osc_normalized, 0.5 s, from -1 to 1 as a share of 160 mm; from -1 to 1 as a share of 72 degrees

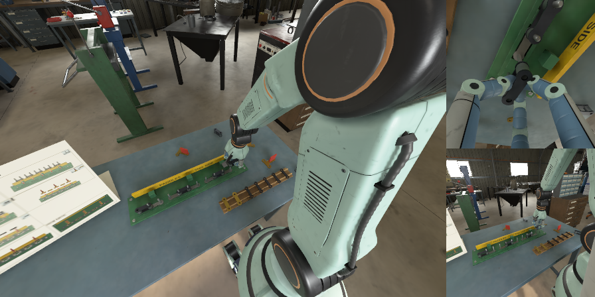R 349 -45 73, 13 0 -99, 99 -1 13, 0, tips 0 -13 144, 5 1 145, -6 2 145. Base. Head -28 52. Camera 40 175 643, 54 -29 -79, -47 -88 0

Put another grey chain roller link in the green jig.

[-0.001, 0.000, -0.072, -0.003, -0.007, 0.000, 0.91, 0.000, 0.000, 0.000, 0.000, 0.000, 0.000, 0.000, 0.000, 0.000, 0.000, 0.000, 0.000, 0.000, 0.000]
